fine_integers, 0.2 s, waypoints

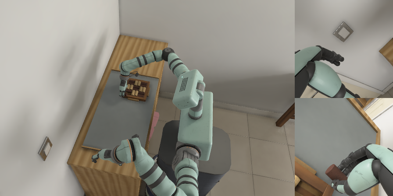R 501 -290 71, -1 -10 -100, 13 99 -10, 18, tips 13 24 104, 18 54 105, 3 54 105. L 404 353 455, 0 0 -100, -100 0 0, 81, tips 13 10 103, 18 -89 104, 3 -90 105. Base. Camera 242 696 1367, 6 -60 -80, -98 -18 7
50108,-28999,7127,2023,31309,-1537,1769,1265,2385,10408,1763,5401,10509,347,5428,10540,40352,35329,45505,-22180,22221,11,8060,1270,1036,10330,1782,-8905,10425,344,-8955,10524,0,0,0

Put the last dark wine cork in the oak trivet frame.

48076,-32611,6093,370,31400,-1874,332,1377,3015,10272,1759,4915,10359,361,5238,10393,40382,35389,45478,-22194,22223,-7,8060,1270,1036,10330,1782,-8906,10425,344,-8955,10524,-2,5,1
